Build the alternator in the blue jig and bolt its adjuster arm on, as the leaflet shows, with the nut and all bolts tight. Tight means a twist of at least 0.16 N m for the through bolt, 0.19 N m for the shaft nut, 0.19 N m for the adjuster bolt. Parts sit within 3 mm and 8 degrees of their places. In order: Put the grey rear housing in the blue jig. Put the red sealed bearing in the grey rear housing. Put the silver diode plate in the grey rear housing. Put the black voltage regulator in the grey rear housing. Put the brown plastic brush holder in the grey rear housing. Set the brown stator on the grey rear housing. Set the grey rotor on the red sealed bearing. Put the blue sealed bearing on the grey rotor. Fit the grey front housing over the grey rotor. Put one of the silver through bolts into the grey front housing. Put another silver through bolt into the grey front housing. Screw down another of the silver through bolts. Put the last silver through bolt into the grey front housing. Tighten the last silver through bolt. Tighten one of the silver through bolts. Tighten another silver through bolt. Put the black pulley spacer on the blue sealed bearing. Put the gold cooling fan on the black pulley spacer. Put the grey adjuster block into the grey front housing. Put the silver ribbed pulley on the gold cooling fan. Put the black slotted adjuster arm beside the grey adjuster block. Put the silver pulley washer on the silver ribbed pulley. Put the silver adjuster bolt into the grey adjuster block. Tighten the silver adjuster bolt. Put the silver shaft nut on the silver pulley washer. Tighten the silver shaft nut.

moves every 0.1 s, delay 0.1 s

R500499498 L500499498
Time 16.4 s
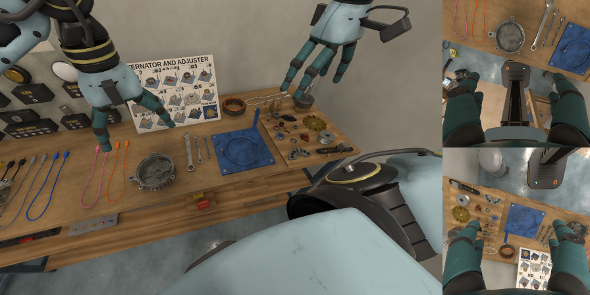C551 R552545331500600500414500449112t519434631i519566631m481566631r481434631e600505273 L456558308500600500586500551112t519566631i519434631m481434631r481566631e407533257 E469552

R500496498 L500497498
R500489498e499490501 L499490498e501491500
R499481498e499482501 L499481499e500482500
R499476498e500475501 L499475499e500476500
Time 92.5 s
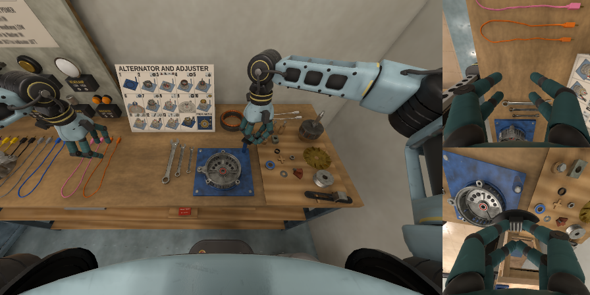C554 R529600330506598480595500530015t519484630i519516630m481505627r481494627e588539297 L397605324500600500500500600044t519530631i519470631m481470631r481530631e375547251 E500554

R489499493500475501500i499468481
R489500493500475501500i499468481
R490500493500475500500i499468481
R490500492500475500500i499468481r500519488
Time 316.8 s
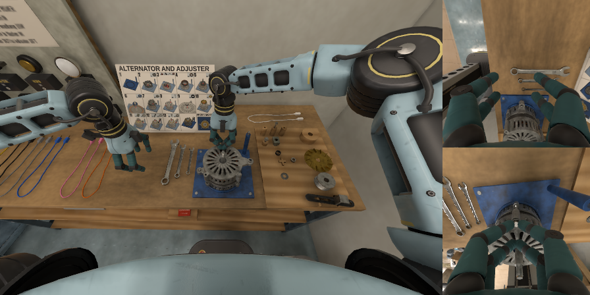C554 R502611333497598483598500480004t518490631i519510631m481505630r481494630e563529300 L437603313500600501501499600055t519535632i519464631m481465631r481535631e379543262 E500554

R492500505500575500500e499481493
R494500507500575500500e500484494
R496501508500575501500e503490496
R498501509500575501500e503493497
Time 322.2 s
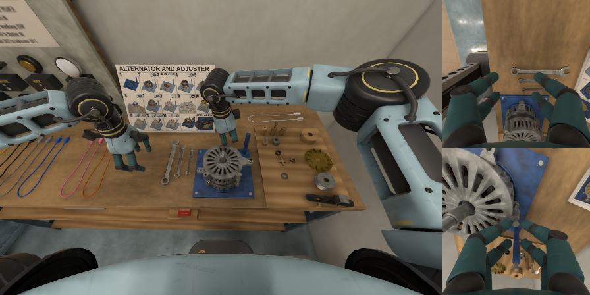C554 R507611339516599506466500594014t518485631i519515631m481515631r481485631e566540302 L437603313500600501501499600055t519535632i519464631m481465631r481535631e379543262 E500554

hold
hold
hold
hold
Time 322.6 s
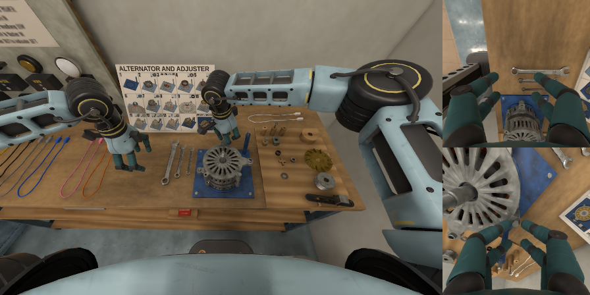C553 R507611340514599509443500582014t518485631i519515631m481515631r481485631e566540302 L437603313500600501501499600055t519535632i519464631m481465631r481535631e379543262 E500554

hold
Rt500505500i500495500m500495500r500505500
hold
Rt500506500i500495500m500494500
Rt500500499i500495500m500494500r500505500
Ri500499500m500495500r500505500
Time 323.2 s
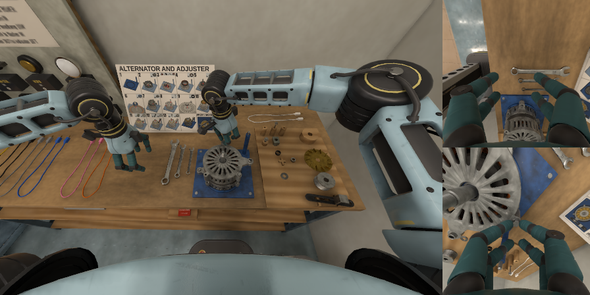C553 R507611340514599509443500582008t518488632i519512631m481511631r481489631e566540303 L437603313500600501501499600055t519535632i519464631m481465631r481535631e379543262 E500554

Rt500499499i500500499m500495500r500505500
Rt500501500i500497499m500499500r500501500
Rt500506498i500491497m500493497r500506497
R502499498500504500500t500510497i500485494m500488493r500511494
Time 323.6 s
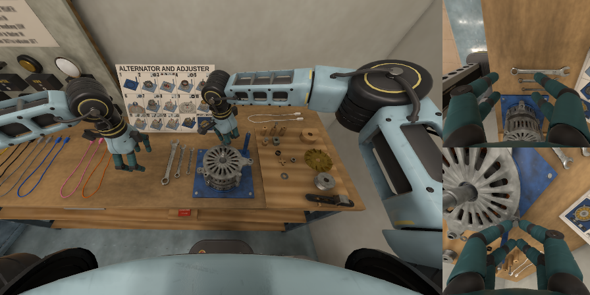C554 R507611340514599509443500582008t518487631i519511631m481507632r481492631e566540302 L437603313500600501501499600055t519535632i519464631m481465631r481535631e379543262 E500554

R502500498500511500500t500512495i500482492m500484491r500515492
R503500496500524500500
R504500494500541500500e494499500
R504500491501556500500e494499500
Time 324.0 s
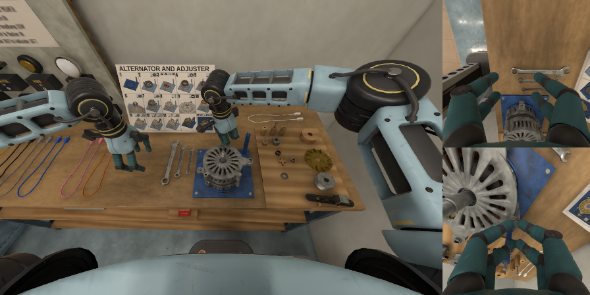C553 R507611340516599507457501590004t518489630i519510631m481505630r481494630e566540303 L437603313500600501501499600055t519535632i519464631m481465631r481535631e379543262 E500554

R503500489501567500500e495500500
R501499488500572500500e495502501
R499500488500574500500e498501500
R496500489500574500500
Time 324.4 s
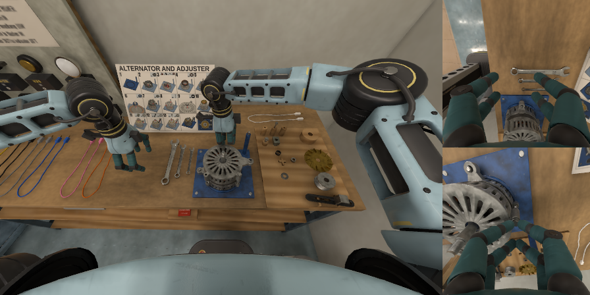C554 R508611336516599495530500595003t518490630i519510631m481505630r481494630e565540302 L437603313500600501501499600055t519535632i519464631m481465631r481535631e379543262 E500554

R494501490500574500500t500506498i500485493m500489494r500511494
R492502492499575500500t500500501i500492497m500494497r500506497
R491502494499575500500
R490502496499575500500t500501500i500492497m500491496r500508496
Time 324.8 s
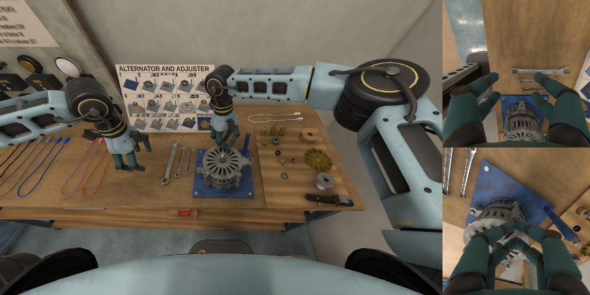C553 R505610334507599485592500540000t518494629i519506630m481505630r481494630e565540303 L437603313500600501501499600055t519535632i519464631m481465631r481535631e379543262 E500554

R489503498499575500500t500502499i500491496m500490495r500510495
R489503500499575501500t500503499i500490496m500488495r500511495e509494498
R490502503499575501500t500504498i500489494m500487493r500512494
R491502505499575501500t500505498i500488494m500486493r500513494
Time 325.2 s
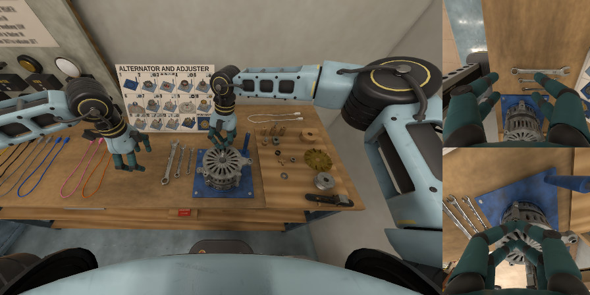C553 R501610334493599485590500457000t518494629i519506630m481505630r481494630e568539302 L436603313500600501501499600055t519535632i519464631m481465631r481535631e379543262 E500554

R493502507499575501500i500487494m500486492r500514493
R495502508499575501500
R497502509500575501500
R499502510500575501500
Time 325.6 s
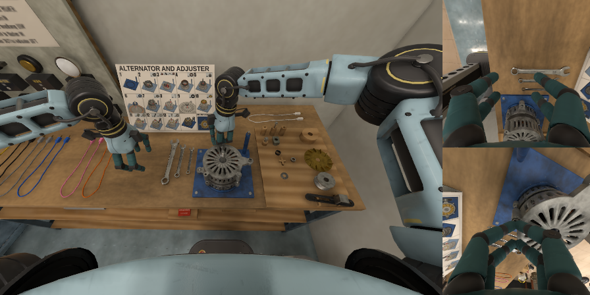C553 R499610337484599495527500404000t518493629i519505629m481505630r481494630e571534301 L437602313500600501501499600055t519535632i519464631m481465631r481535631e379543263 E500554

R502502510500575501500e491477495
R504502509500574501500e486475494
R506503509500574501500
R508503507500573501500
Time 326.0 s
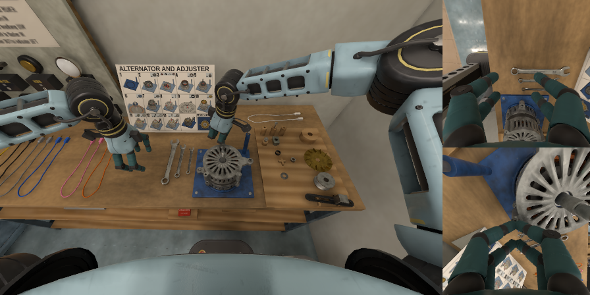C553 R499610340486599509445500416000t518493629i519505629m481505630r481494630e569527299 L437603313500600501501499600055t519535632i519464631m481465631r481535631e379543263 E500554

R510502505501571500500
R509502502501561500500
R508502500501547500500t501497502i500502501m500499500r500501500
R506502499500530500500t501501500i500496498m500494497r500506497
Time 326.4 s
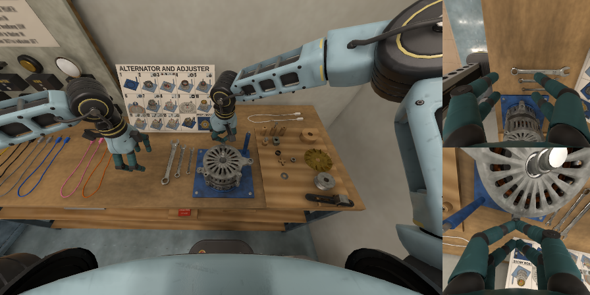C553 R502610342496599517403500478000t518493629i519505629m481505630r481494630e562520297 L437603313500600501501499600055t519535632i519464631m481465631r481535631e379543263 E500554

R504503499500516500500t501505498i500490496m500488494r500512494
Rt500507497i500487494m500484492r500515492
Rm500485492
Rr500514493
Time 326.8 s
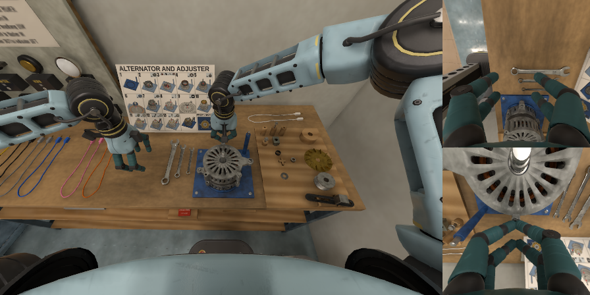C553 R503610342499599517400500498000t518493629i519505629m481505630r481494630e560518296 L437603313500600501501499600055t519535632i519464631m481465631r481535631e379543263 E500554

hold
Rt500506498i500488494m500486493
Rt500503499i500493496m500491495r500509495
Rt500497501i500503500m500502499r500499499
Rt500492502i500509502m500509501r500492501
Rt500491502i500510502m500510501r500492501
Rt501490503i500510502m500508501
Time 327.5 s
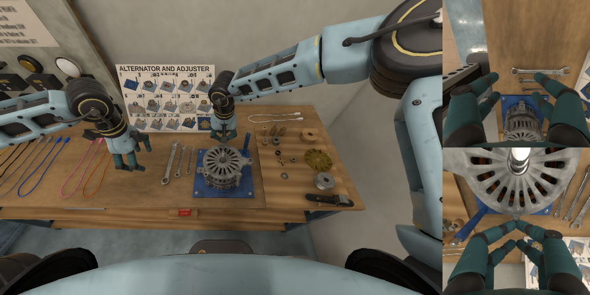C553 R503610342499599517400500498001t518492629i519509630m481509630r481490630e560518296 L437603313500600501501499600055t519535632i519464631m481465631r481535631e379543263 E500554

Rt501492502i500507501
Rt500498501i500503500
R501498498501498500500t500501500i500500501
R500498498501491500500i500499500
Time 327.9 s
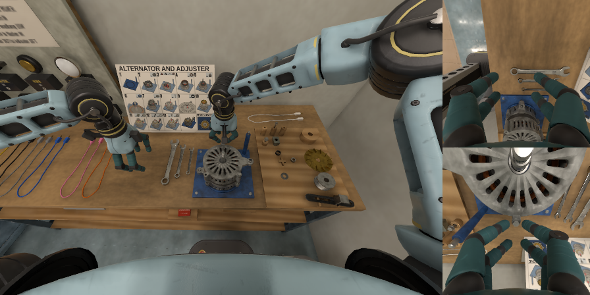C554 R503611342499599517400500497018t519483631i519517631m481515631r481485631e559518296 L437603313500600501501499600055t519535632i519464631m481465631r481535631e379543262 E500554

R498497499500481500500
R496498498500464500500t500501500
R494499497500447500500
R493499495500435500500
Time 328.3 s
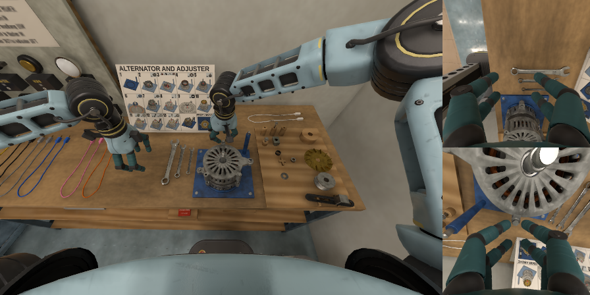C553 R502610342495599517404500472015t519484631i519516631m481515631r481485631e561519296 L437603313500600501501499600055t519535632i519464631m481465631r481535631e379543262 E500554

R493499493500429501500
R494499492500426501500
R496500490501425501500
R499500489501425501500
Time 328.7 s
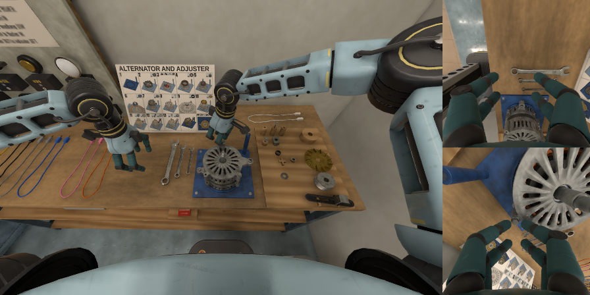C553 R499610340485599507454500411015t519485631i519516631m481515631r481485631e568526299 L437603313500600501501499600055t519535632i519464631m481465631r481535631e379543262 E500554

R501500488501425501500
R503499489500425500500e499520505
R505500489500425500500e495516504
R506500490500425500500
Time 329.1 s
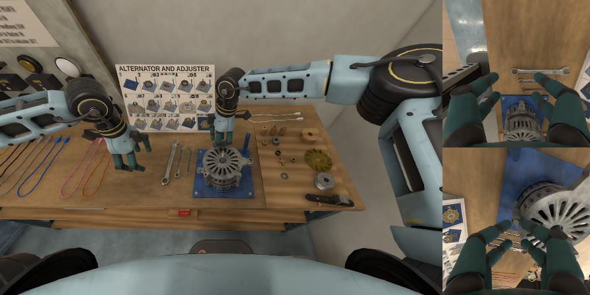C554 R499610336484599494536500407015t519485631i519516631m481515631r481485631e571534301 L437603313500600501501499600055t519535632i519464631m481465631r481535631e379543262 E500554

R508500491500425501500
R510500493500425501500
R511500495500425501500
R512499498501425500500
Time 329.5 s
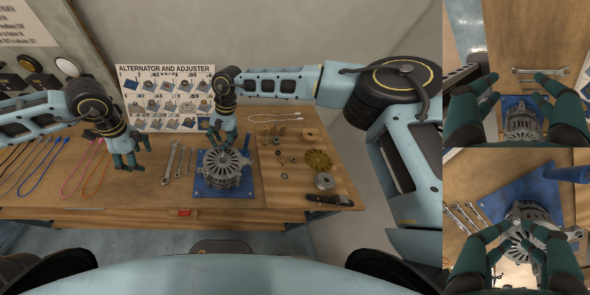C554 R502610333494598484594500466015t519485631i519516631m481515631r481485631e569539302 L437603313500600501501499600055t519535632i519464631m481465631r481535631e379543262 E500554

R512499500501425500500
R511499502501425500500e489499501
R510500503500425500500
R509500506500425499500
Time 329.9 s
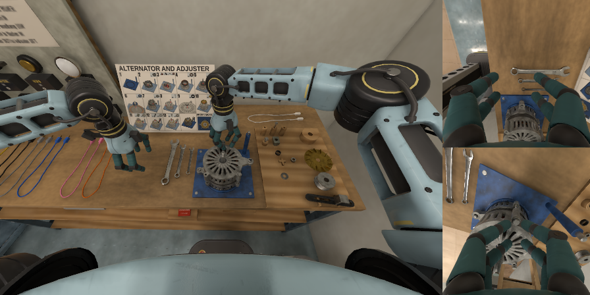C554 R506610334508599485587500549015t519485631i519516631m481515631r481485631e566540302 L437603313500600501501499600055t519535632i519464631m481465631r481535631e379543262 E500554

R507499507500425499500
R505499509500425500500
R503499509500425500500
R501500509501427500500
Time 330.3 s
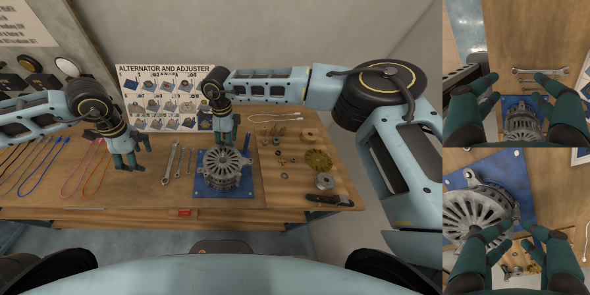C554 R508610337516599496520500598015t519485631i519516631m481515631r481485631e565540302 L437603313500600501501499600055t519535632i519464631m481465631r481535631e379543262 E500554

R499501508501430500500
R498501506501443500500
R498501504500458500500
R498501502500476500500
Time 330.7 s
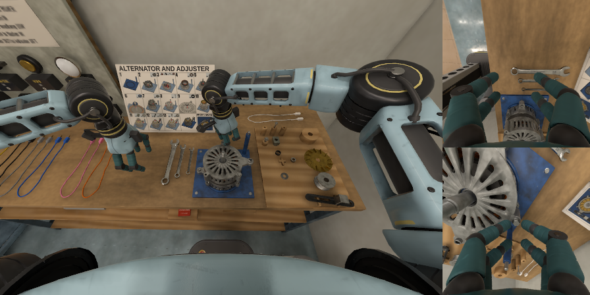C553 R507611340514599509448499586015t519485631i519516631m481515631r481485631e567540302 L437603313500600501501499600055t519535632i519464631m481465631r481535631e379543262 E500554

R500500500500488500500
hold
hold
hold
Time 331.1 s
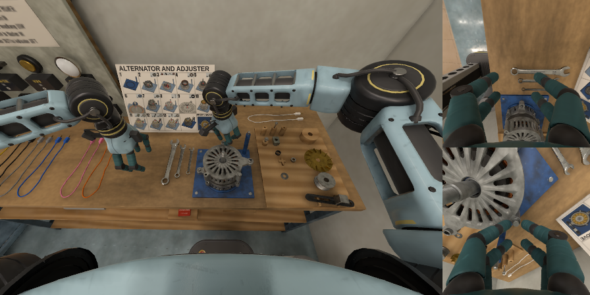C554 R507611340513599511435500576014t519485631i519516631m481515631r481485631e568540302 L437603313500600501501499600055t519535632i519464631m481465631r481535631e379543262 E500554

hold
Rt500506500i500495500m500495500r500504500
hold
Rt500506500i500495500m500495500r500504500
Rt500500499i500499500m500495500r500505500
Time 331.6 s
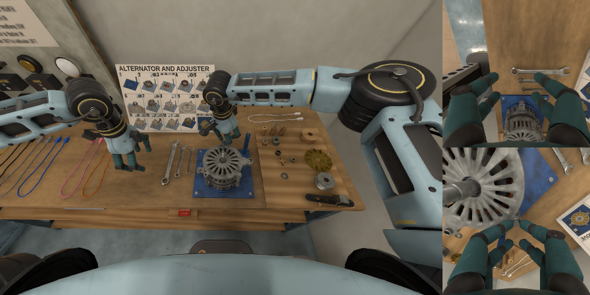C553 R507611340513599511436500577008t519488632i519513631m481512631r481488631e568540302 L437603313500600501501499600055t519535632i519464631m481465631r481535631e379543262 E500554

Rt500500499m500495500
Rm500495500r500505500
R501500499500505500500m500495500r500505500
R502500498500513500500t500503499i500495498m500497498r500503499
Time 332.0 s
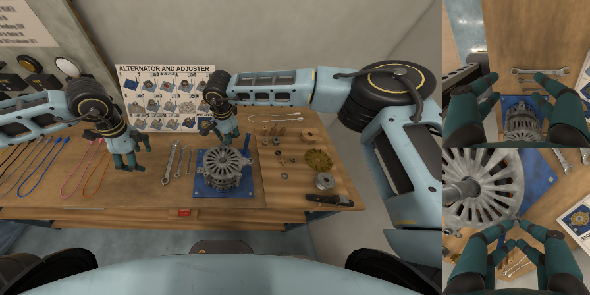C554 R507611340513599511436500577009t519488631i519513631m481507631r481492631e568540302 L437603313500600501501499600055t519535632i519464631m481465631r481535631e379543262 E500554

R503500496500527500500t500507497i500489495m500491495r500508495e494497500
R504500493500545500500t500511495i500483493m500486492r500514492
R504500491500560499500t500511495i500484493m500485492r500514492
R503500489500569499500
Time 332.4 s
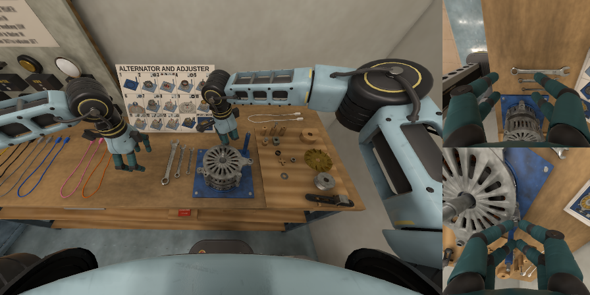C553 R507611339516599506466500594004t519490630i519510630m481505630r481494630e566540302 L437603313500600501501499600055t519535632i519464631m481465631r481535631e379543262 E500554

R502501489500573499500t500503499i500491496m500492496r500508496
R500502488500574500500i500495499m500493497r500507497
R498502489500574500500t500501500i500495498m500492496r500508496
R495502490500575500500t500503499i500493497m500490495r500510495e499502501
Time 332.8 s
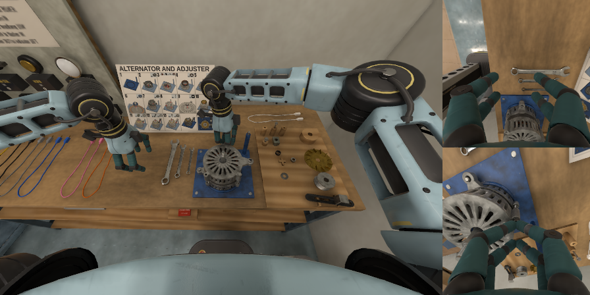C553 R507610336515599493545500589000t519494628i519506629m481506630r481494630e565540303 L437603313500600501501499600055t519535632i519464631m481465631r481535631e379543262 E500554

R493503491499575499500i500492497m500489495r500511495e503501499
R492502493499575500500t500504499i500491496m500488494r500512494e504500500
R491502495499575500500t500505498i500490495m500486493r500513493e507498499
R491502497499575500500i500489495
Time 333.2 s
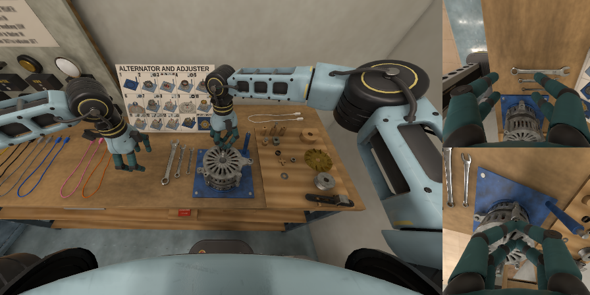C553 R504610334504599484597500524000t518494629i519506629m481505630r481494630e566540303 L437603313500600501501499600055t519535632i519464631m481465631r481535631e379543262 E500554

R490502500499575500500t500505498
R491502502499575501500
R492502504499575501500
R493502506500575501500
